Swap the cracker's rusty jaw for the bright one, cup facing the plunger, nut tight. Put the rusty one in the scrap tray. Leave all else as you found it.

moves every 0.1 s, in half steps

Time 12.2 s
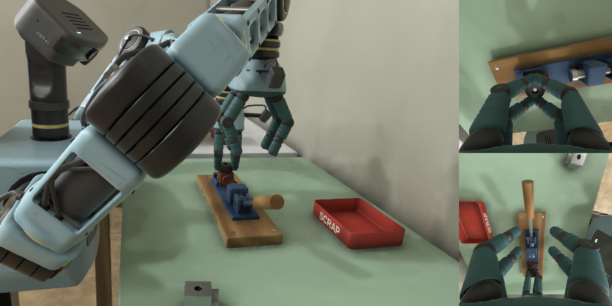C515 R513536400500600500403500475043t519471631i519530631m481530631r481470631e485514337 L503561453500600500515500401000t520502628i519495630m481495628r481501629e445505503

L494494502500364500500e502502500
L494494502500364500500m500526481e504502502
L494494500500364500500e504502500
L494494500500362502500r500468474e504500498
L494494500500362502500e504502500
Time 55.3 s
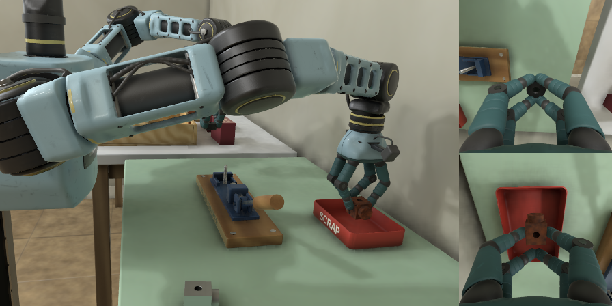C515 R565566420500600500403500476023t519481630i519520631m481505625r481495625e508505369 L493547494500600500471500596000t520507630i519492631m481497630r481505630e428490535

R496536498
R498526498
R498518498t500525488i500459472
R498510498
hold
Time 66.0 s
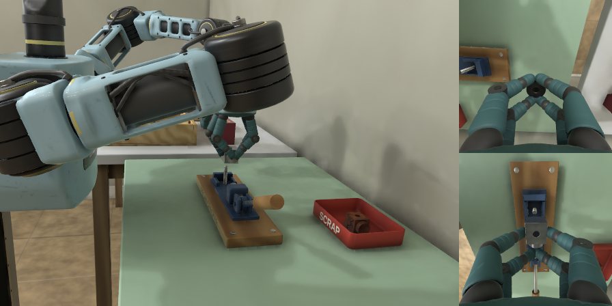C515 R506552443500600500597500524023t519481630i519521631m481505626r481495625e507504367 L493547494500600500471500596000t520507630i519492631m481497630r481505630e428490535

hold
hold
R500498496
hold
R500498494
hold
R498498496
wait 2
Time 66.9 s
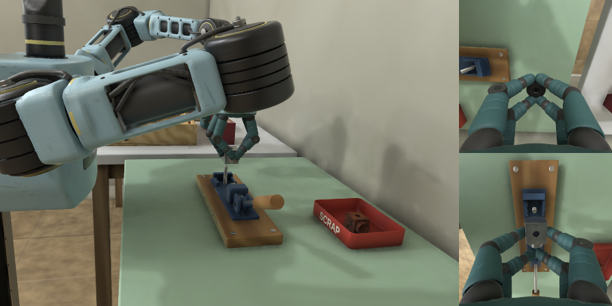C515 R506552443500600500597500524023t519481630i519521631m481505626r481495625e507504366 L493547494500600500471500596000t520507630i519492631m481497630r481505630e428490535

R493500511502500498500
R488504523502498496500
R486508529501498494500
R488512525
R491514515500500496500
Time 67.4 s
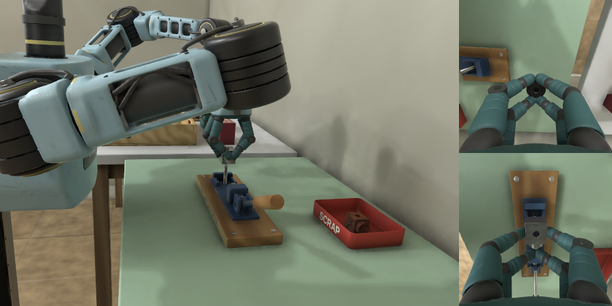C515 R505554447503600500597497525023t519481630i519521631m481505626r481495625e507504370 L493547494500600500471500596000t520507630i519492631m481497630r481505630e428490535

R494518504
R498518498
R498520496
R500524496502500500500
R500530496
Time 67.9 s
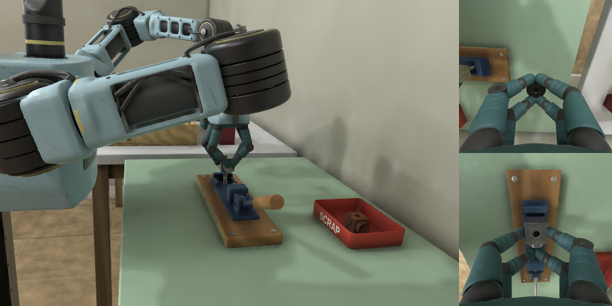C515 R504559448504600500597496525023t519481630i519521631m481505626r481495625e508506371 L493547494500600500471500596000t520507630i519492631m481497630r481505630e428490535

R500534496
R498536496
R498534496
R498528498t500526489i500458472
R498516498
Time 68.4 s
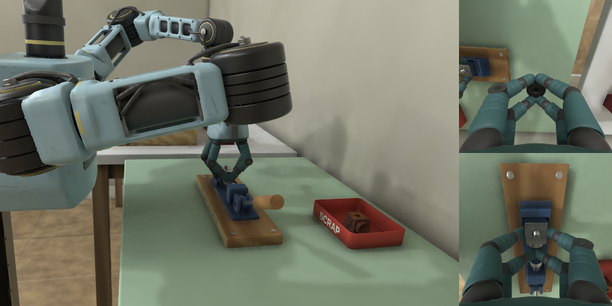C515 R504566448504600500597496525023t519481630i519520631m481505626r481495625e509509371 L493547494500600500471500596000t520507630i519492631m481497630r481505630e428490535

hold
hold
R498502498t500520492i500467482m500483489r500517489
R498504498t500507498i500488496m500494497r500506497
R498502498t500499500i500501500m500501500r500499500
R498496496t500497500i500503500m500503500r500497500
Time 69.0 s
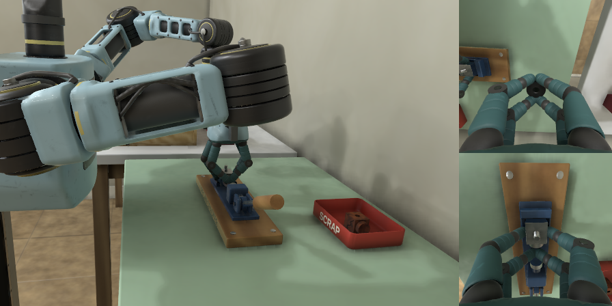C515 R504567448504600501597496525025t519481630i519522631m481506626r481494626e509510371 L493547494500600500471500596000t520507630i519492631m481497630r481505630e428490535

R500478496t500494500i500504499m500505500r500496500
R500458496t500488500i500509500m500516503r500484503
R499434492t500491500i500509500m500518504r500482504
R500422482t500495500i500504500m500517504r500483504e491464487
R506420453t500500501m500511503r500489503e493466460
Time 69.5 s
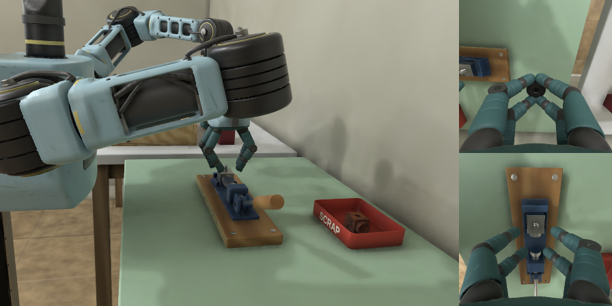C515 R505557447504600501597496525045t519470630i519531631m481523629r481477629e508506370 L493547494500600500471500596000t520507630i519492631m481497630r481505630e428490535

R514428423498500502500r500493502e492470430 L500498496
R519440394m500504501r500496501 L502500482e516500497
R522448376498500504500 L507500461e529500492
R523452366i500499501 L514502433
R523454364498500504500 L521504410
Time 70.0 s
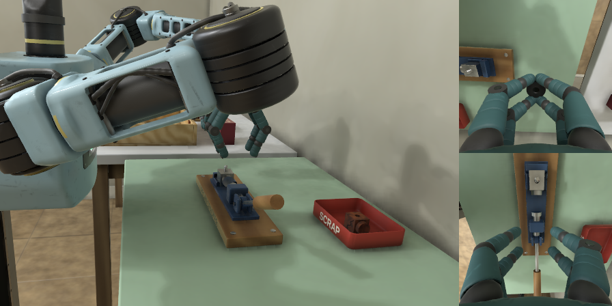C515 R508544426503600501597497525043t519471631i519530631m481529631r481471631e505502350 L494547489500600500471500596000t520507630i519492631m481497630r481505630e432490534

R521458368498500504500 L525506392
R520460378498500504500 L528506381t499492496i500514493m500514492r500485492e574458426
R516468402 L530506377t499491496i500516492m500515492r500484492e575460415
R510476429 L528508377t499490495i500518491m500517490r500482490e573468412
R505488459496500502500 L525514390498500500500
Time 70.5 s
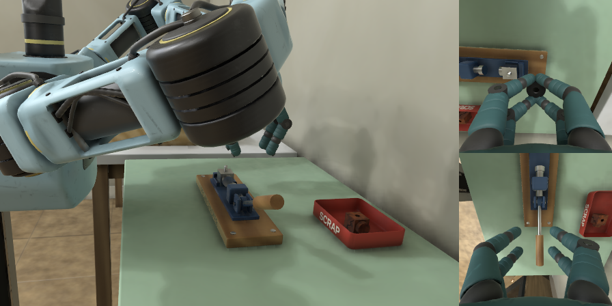C515 R513536403501600501597499525043t519471631i519530631m481529631r481471631e499504331 L500549465500600501471499596000t520507630i519492630m481497630r481504630e447481518

L521522410t499490495
L511528443
L504530472
R496498502500500500500 L499522492
Lt499494497i500512494m500511494r500488494
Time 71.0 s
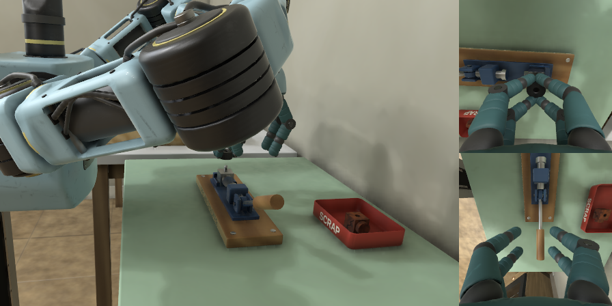C515 R513536400499600500597501525043t519471631i519530631m481529631r481471631e498505329 L503554452499600500471499596000t520507630i519492630m481498630r481504630e456481509

hold
R498500500
hold
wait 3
R496498502 L496498504
R496498504
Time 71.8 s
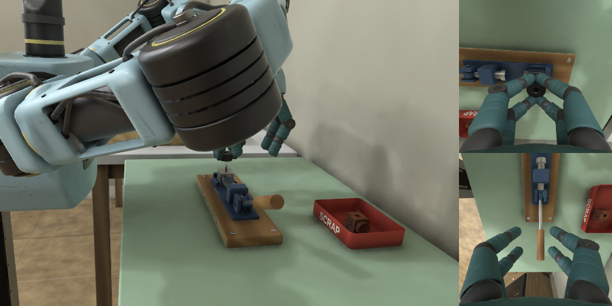C515 R513536400499600500597501525043t519471631i519530631m481529631r481471631e498505329 L503554452500600500471500596000t520507630i519492630m481497630r481505630e456481510

hold
hold
hold
hold
L500508500
L500514500
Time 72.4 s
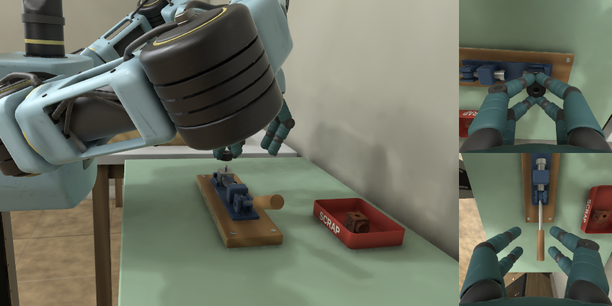C515 R513536401499600500597500525043t519471631i519530631m481529631r481471631e498504330 L503555453500600500471500596000t520507630i519492630m481497630r481505630e455481510

L500518500
L498516500
L498514500
L498514500
L498514500
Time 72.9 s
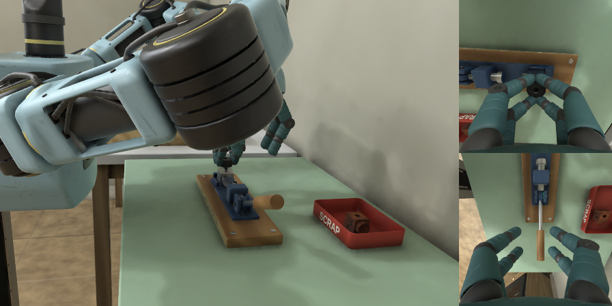C515 R513536401499600500597500525043t519471631i519530631m481529631r481471631e498504330 L503558453500600500471500596000t520507630i519492630m481497630r481505630e457482510

L498512500500502498500
L496508502500512498500
L496504502500526500500
L496500502500550500500t499493497i500513494m500512494r500486493
L496500502500574500500t499492497i500515493m500514493r500485492
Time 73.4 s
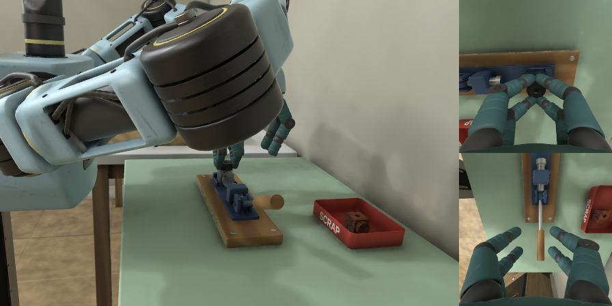C515 R513536401499600500597501525043t519471631i519530631m481529631r481471631e498504330 L504560453500600500484500599000t520506629i519492630m481497630r481505630e458484510

L496500502500602500500t499491496i500516492m500516491r500483491
L496500502500622500500t499490496i500517491r500482490
L496500502500634500500m500516491
L496500502500638500500e513530513
L496500502502638500500
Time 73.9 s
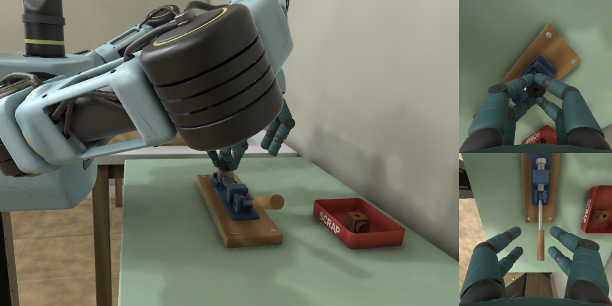C515 R513536401499600500597500525043t519471631i519530631m481529631r481471631e498504330 L504560453500600500565500576000t520505630i519492630m481498630r481504630e460490514

L496500502502638500500
L496500502500638500500
L496500502500638500500
L498500502500640500500e509526509
L498500502500640500500
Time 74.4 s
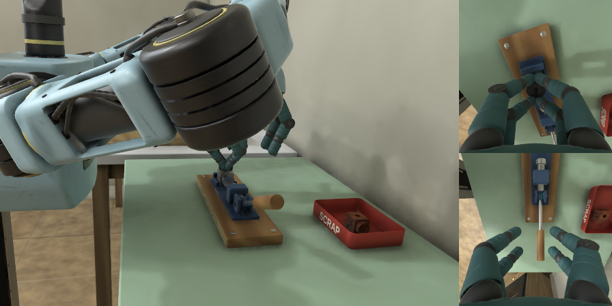C515 R513536401499600500597500525043t519471631i519530631m481529631r481471631e498505330 L503560453500600500599500485000t520505630i519492630m481498630r481504630e462496517

L498500502500640500500
L498500502500638500500
L498500502500638500500
L498500502500638500500e506520505
L498500500500638498500
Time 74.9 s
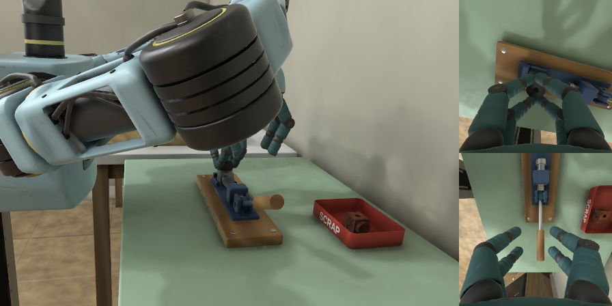C515 R513536401499600500597500525043t519471631i519530631m481529631r481471631e498505330 L503560453500600500538500408000t520505630i519492630m481498630r481504630e464502518

L498500500500638498500
L498500500500640500500
L498500500500640500500
L498500500500640500500e506518501
L498500498500638500500
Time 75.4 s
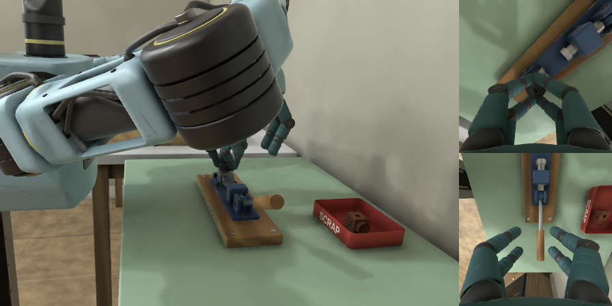C515 R513536401499600500597501525043t519471631i519530631m481529631r481471631e498504330 L503560453500600500441500419000t520505629i519492630m481498630r481504630e465506519

L498500498500638500500
L498500498500638500500
L496500498500640500500
L496500498500640500500e504514500
L496500498500640500500
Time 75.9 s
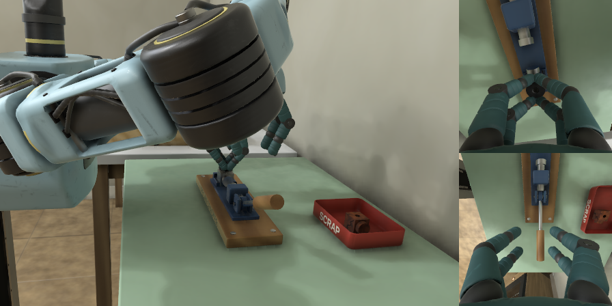C515 R513536401499600500597501525043t519471631i519530631m481529631r481471631e498504330 L504560453500600500400500508000t520504629i519492630m481498630r481504630e466510520

L496500498500632500500
L496500498500594500500
hold
hold
hold
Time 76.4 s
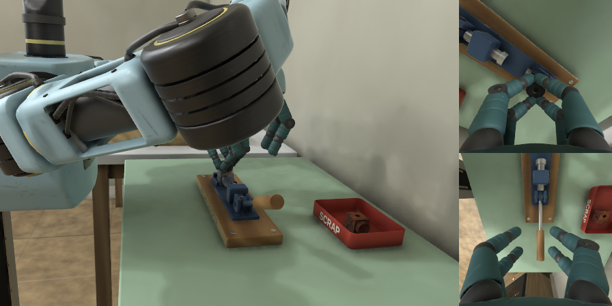C515 R513536401499600500597501525043t519471631i519530631m481529631r481471631e498504330 L504560453501600500423500564000t520504629i519492630m481498630r481504630e467512520

hold
Li500518491m500516491
L496500500500494502500t499497498i500512494m500509494r500489494
L496500500500484502500t499505500i500500498m500496499r500502498
L496500500500468500500t499511502i500492501m500487501r500511501
L494500500500436500500t499512502i500491501m500486502r500513501
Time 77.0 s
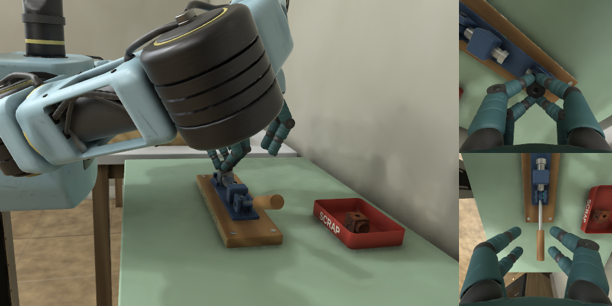C515 R513536401499600500597501525043t519471631i519530631m481529631r481471631e498504330 L504560453500600500419500559001t520508629i519491630m481495629r481506629e467512519

L496500500500402500500t499511502i500490502m500485502r500514502e496486500
L496500500500378500500i500491501m500488501r500511501
L498500500500370500500t499501500i500496500m500494500r500504500
L498498500500368498500i500501500m500501500r500499500
L498498500500368500500t500498500e496482498
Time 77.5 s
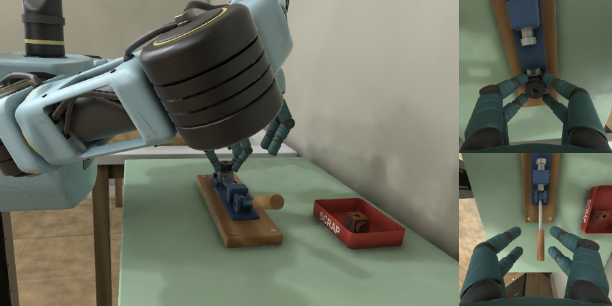C515 R513536401499600500597501525043t519471631i519530631m481529631r481471631e498505330 L503561453500600500400500490021t519518631i519481631m481480631r481520631e466509519

L498498500500368500500
L498498500500368500500
L498498500500366498500r500499500
L498498500500366498500e494480497
L498500500500368498500
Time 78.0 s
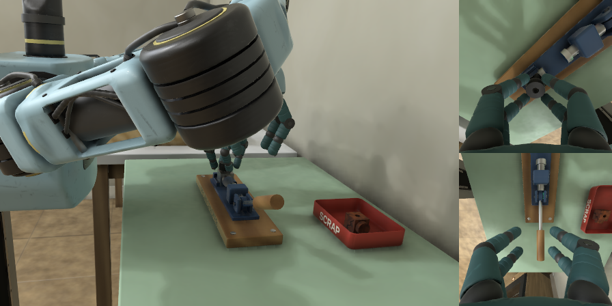C515 R513536401499600500597501525043t519471631i519530631m481529631r481471631e498504330 L503560453500600500462500408017t519517631i519483631m481483631r481517631e465505519

L498498500500368500500
L498498500500368500500
L498498500500368500500e495476492
L498500500500368500500
L498500500500368500500
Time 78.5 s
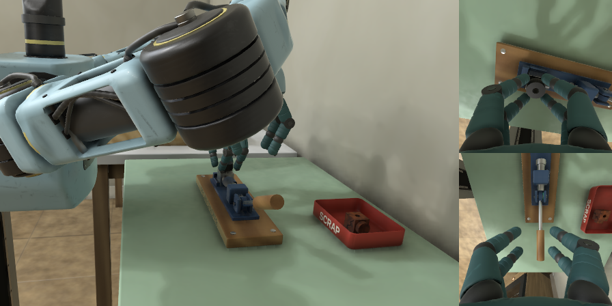C515 R513536401499600500597500525043t519471631i519530631m481529631r481471631e498504330 L503560453500600500555500416017t519517631i519483631m481483631r481517631e464500518

L498500500500368500500
L498498500500368500500
L498498500500366500500e491472491
L498498500500366500500
L498498500500368500500
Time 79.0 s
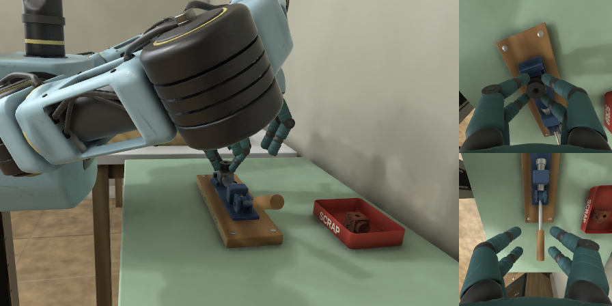C515 R513536401499600500597501525043t519471631i519530631m481529631r481471631e498504330 L503560453500600500599500489017t519517631i519483631m481483631r481517631e462495516

L498498500500368500500
L498500500500368500500
L498500502500368500500
L496498500500368500500e489468483
L498498500500368500500
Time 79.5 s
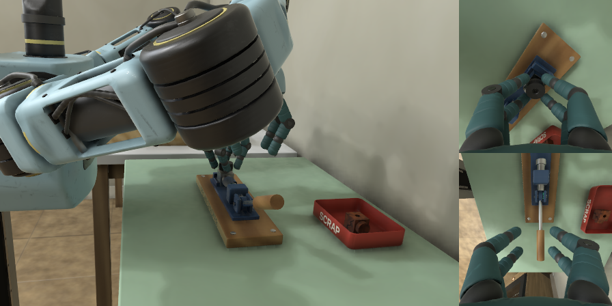C515 R513536401499600500597501525043t519471631i519530631m481529631r481471631e498504330 L503560453500600500557500582017t519517631i519483631m481483631r481517631e460490514

L498498500500368500500
L498498500500374500500
L498498502500410500500
L498500500500452500500
L498500500
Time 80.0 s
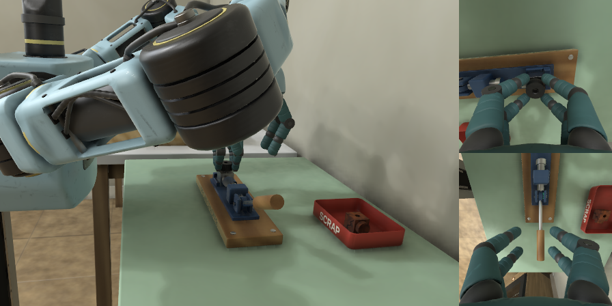C515 R513536401499600500597500525043t519471631i519530631m481529631r481471631e498505330 L503560453500600500483500599017t519517631i519483631m481483631r481517631e458484511

hold
hold
L498498500500502500500t500494500i500505500m500505500r500495500
L496498500500504500500
L498500500500508500500t500494500i500505500m500505500r500495500
L498500502500512500500t500494500i500505500m500505500r500495500
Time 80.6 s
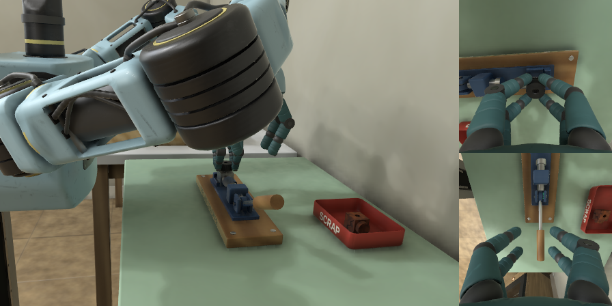C515 R513536401499600500597500525043t519471631i519530631m481529631r481471631e498505330 L503560453500600500483500598009t519512631i519487631m481487631r481513631e458484511

L498500502500516500500t500494500i500505500m500505500r500495500
L498498500500526500500t500499500i500505500m500501500r500494500
L498500500500560500500t500496498i500505498m500505498r500496498
L498500500500596500500t500492495i500511494m500512494r500489494
L498500500500624498500t500490495i500514493m500515493r500486493
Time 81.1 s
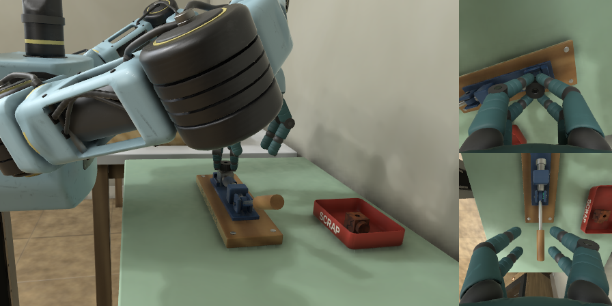C515 R513536401499600500597500525043t519471631i519530631m481529631r481471631e498505330 L503560453500600500515500599001t519508631i519491631m481490631r481510631e459487512

L496498500500634498500t499490495i500515492m500515493r500485492e511528515
L496498500500638500500t499490495i500516492m500516492r500484492
L496498500500640500500t499489495i500518491m500517492r500482491
L498498500500640500500m500517491
L496498500500638500500
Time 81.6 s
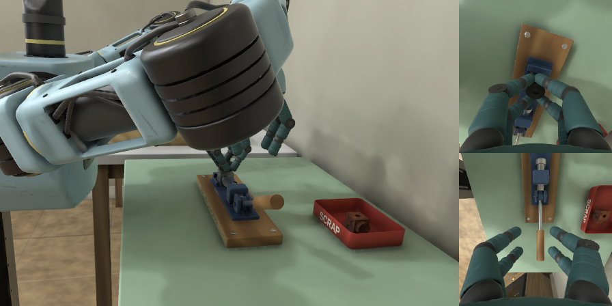C515 R513536401499600500597500525043t519471631i519530631m481529631r481471631e498504330 L503561453500600500592500540000t519506630i519492630m481492630r481509631e461494516

L498498500500638500500e509524507
L496498500500638500500
L496498500500638500500
L496498500500638500500
L498498500500638500500
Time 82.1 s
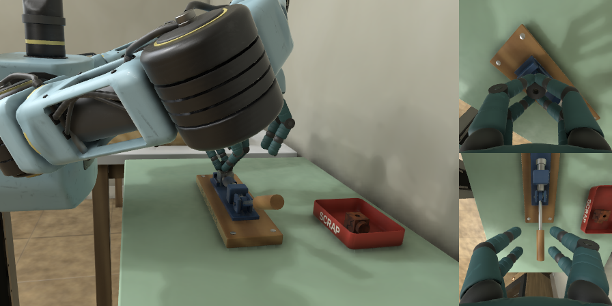C515 R513536401499600500597501525043t519471631i519530631m481529631r481471631e498505330 L503561453500600500582500443000t519505630i519493630m481492630r481509631e463499518

L498498500500640500500e506520505
L496498500500640500500
L496498498500640500500
L496498500500638500500
L496498500500638500500
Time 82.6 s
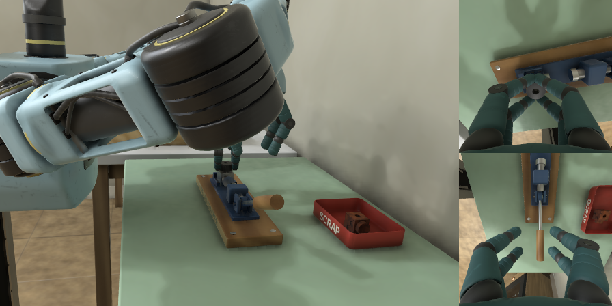C515 R513536401499600500597501525043t519471631i519530631m481529631r481471631e498504330 L504561453500600501494501400000t520505630i519493630m481492630r481509631e465504519

L496498500498638500500e504518504
L496498500500640500500
L496498500500640500500
L496498500500638500500
L496498500500638500500
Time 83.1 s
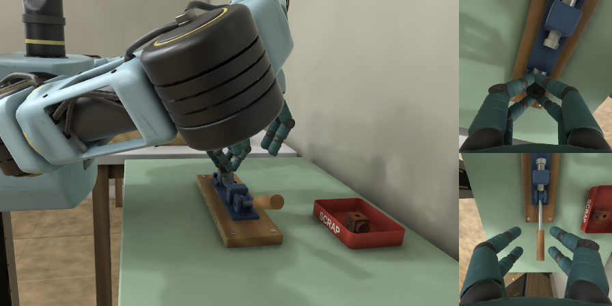C515 R513536401499600500597501525043t519471631i519530631m481529631r481471631e498504330 L504561453500600500412500453000t520504630i519493630m481492630r481509631e466508519

L496498500500638500500e504516502
L496498500500640500500
L496498500500640500500
L496498502500638500500
L496498502500630500500e502514502
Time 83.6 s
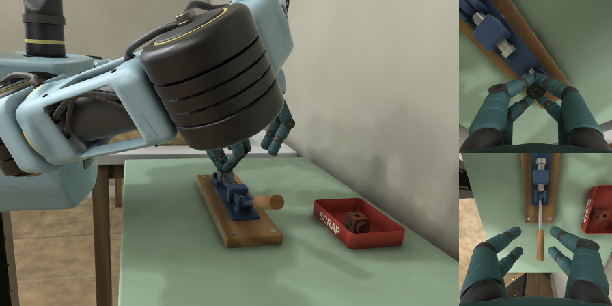C515 R513536401499600500597500525043t519471631i519530631m481529631r481471631e498504330 L504561453500600500409500542000t520504630i519493630m481492630r481509631e467512520

L496498502500594500500
hold
hold
hold
hold
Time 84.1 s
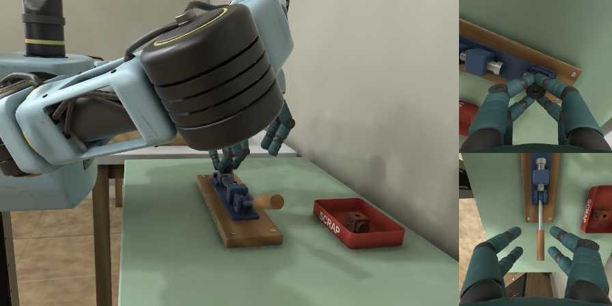C515 R513536401499600500597501525043t519471631i519530631m481529631r481471631e498504330 L503561453500600500442500582000t519504630i519493630m481492630r481508631e467513520

L496498502500498500500i500516491m500516492r500483491
L496498502500494500500t499496497i500511494m500510495r500488494
L496498502500484500500t499505500i500500498m500500499r500499498
L496496502500468500500t499512502i500492501m500492501r500507501
L496496502500432500500t499512502i500491501m500492501r500509501
L498498502500398500500t499511502i500490502m500492501r500509501
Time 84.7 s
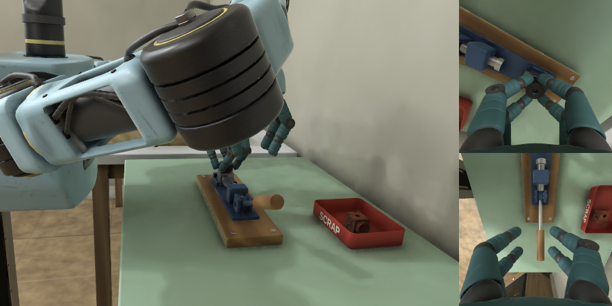C515 R513536401499600500597500525043t519471631i519530631m481529631r481471631e498504330 L503561453500600500429500570009t519513631i519488630m481486631r481513631e467513520

L498500500500374500500e498482496
L498500500500364500500t500501500i500498500m500499500r500502500
L498498500500362500500r500499500
L498498500500362500500
L498498500500362500500t500499500i500501500r500499500
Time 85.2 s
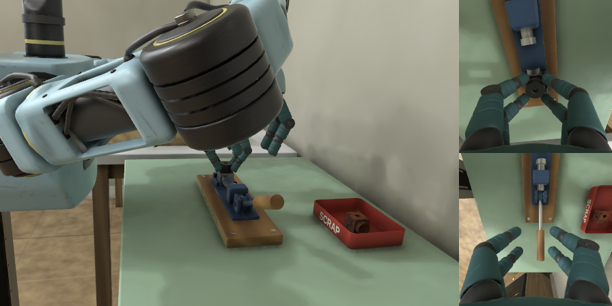C515 R513536401499600500597501525043t519471631i519530631m481529631r481471631e498505330 L503561453500600500402500481019t518517631i519483631m481483631r481517631e466509520

L498498500500362500500e496480496
L498498500500362498500
L498500500500360498500
L496500500500362500500
L498500500500362500500e496480496
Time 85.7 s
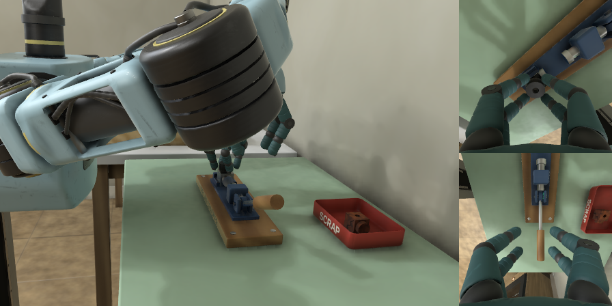C515 R513536401499600500597500525043t519471631i519530631m481529631r481471631e498505330 L503561453500600500465500406017t518517631i519483631m481483631r481517631e465505519

L498498500500362500500
L498498500500362500500
L498498500500362500500
L498500500500362500500e493476493
L498500500500360500500
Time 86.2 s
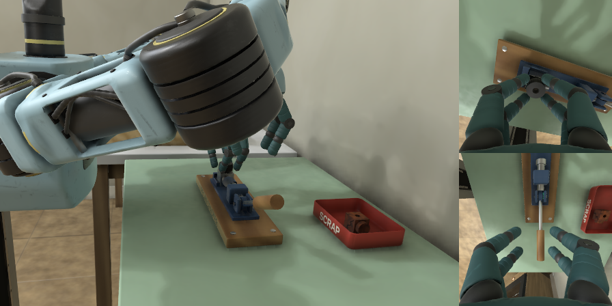C515 R513536401499600500597500525043t519471631i519530631m481529631r481471631e498504330 L503561453500600500561500421017t518517631i519483631m481483631r481517631e464501518

L498498500500360500500
L498498500500362500500
L498498500500362500500
L498500500500362500500e491472491
L496498500500362500500
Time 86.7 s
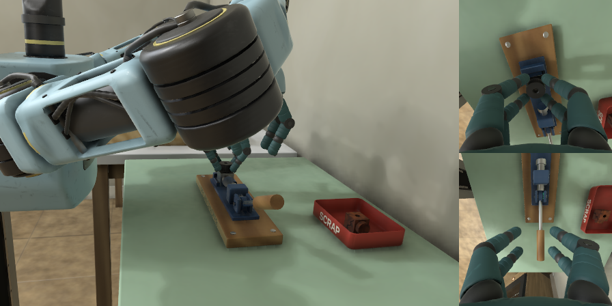C515 R513536401499600500597501525043t519471631i519530631m481529631r481471631e498505330 L503561453500600500599500511017t518517631i519483631m481483631r481517631e462496517

L496498500500362500500
L496498500500362500500
L498500500500362500500
L498500502500362500500e488468481
L500500500500362500500
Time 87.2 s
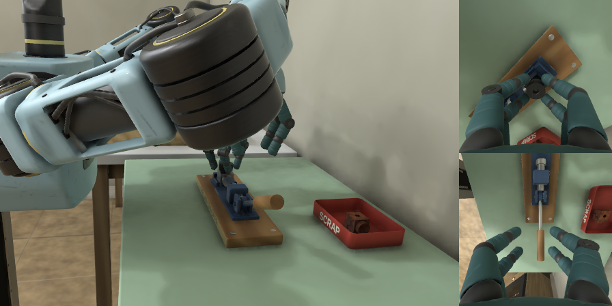C515 R513536401499600500597501525043t519471631i519530631m481529631r481471631e498505330 L503561453500600500543500590017t518517631i519483631m481483631r481517631e460489514

L498498500500368500500
L498498500500406500500
hold
L498498502500484500500
hold
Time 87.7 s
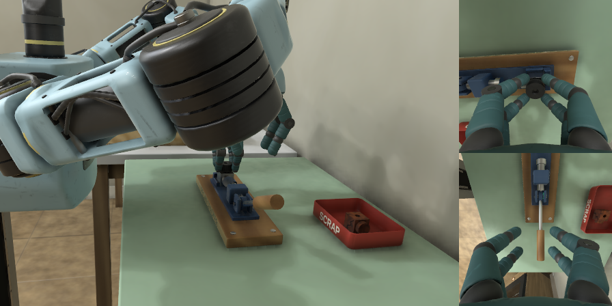C515 R513536401499600500597500525043t519471631i519530631m481529631r481471631e498505330 L503561453500600500482500598017t518517631i519483631m481483631r481517631e458485511

hold
hold
L498500500500502500500t500494500i500505500m500506500r500495500
L498500500500504500500
L498500500500508500500i500505500r500495500
L498500500500512500500t500494500i500505500m500506500r500495500
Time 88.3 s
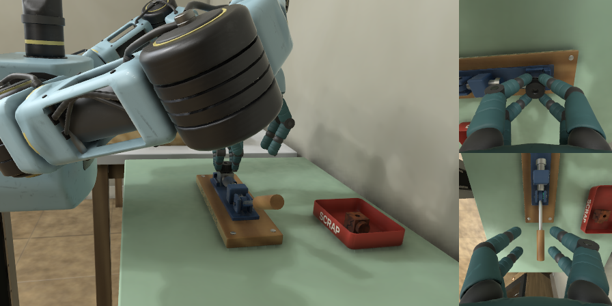C515 R513536401499600500597500525043t519471631i519530631m481529631r481471631e498505330 L503561453500600500484500599008t518511631i519488631m481487632r481513631e458485511

L498500500500516500500t500494500i500505500m500501500r500495500
L498500500500526500500t500499500i500505500r500495500
L498500500500558500500t500501499i500506500r500494500
L498500500500596500500t500496498i500504498m500505498r500496498
L498500500500624500500t500490496i500510495m500513495r500489495
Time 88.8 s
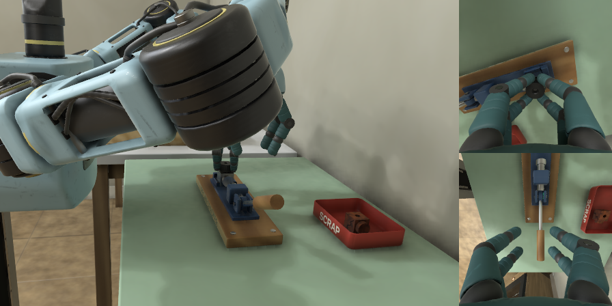C515 R513536401499600500597500525043t519471631i519530631m481529631r481471631e498505330 L503561453500600500516500599002t519510631i519492632m481488632r481510632e459488513

L496500500500636500500t500485494i500516491m500519491r500482490
L496498500500638500500t500486493i500520489m500520490r500480489e511528515
L496498500500638500500i500519490
L496498500500638500500t499489495
L496498500500638500500t499490495
